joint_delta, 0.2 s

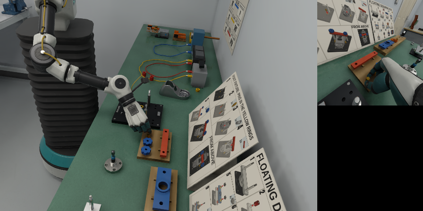R joints -11 53 83 9 -46 105, 410 -639 850, 44 4 -90, 20 -98 6, 2, tips 15 33 124, 16 57 125, 7 44 65, -10 41 57, -22 41 52. Torso joints 387. Base. Camera 272 -1353 1511, 19 79 -59, 98 -16 10

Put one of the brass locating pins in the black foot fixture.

R479532528517488523498t502515495i502486495m500500498r500500499l500501499 B500500500
